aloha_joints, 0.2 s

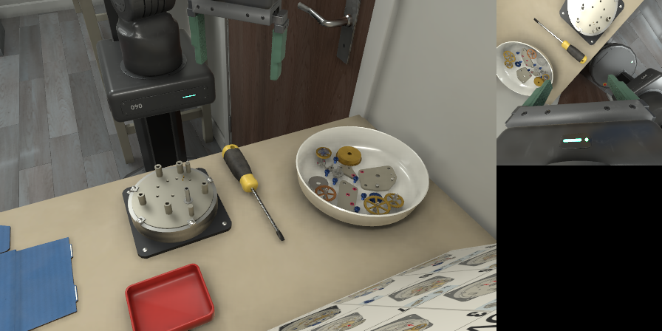R joints -19 21 90 0 69 62, 483 74 202, 0 0 -100, -68 -73 0, 110. Torso joints 460. Camera 975 -101 485, -68 27 -69, 36 93 1
[-0.325, 0.362, 1.571, 0.002, 1.210, 1.077, 1.00, 0.460]

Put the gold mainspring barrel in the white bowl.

done
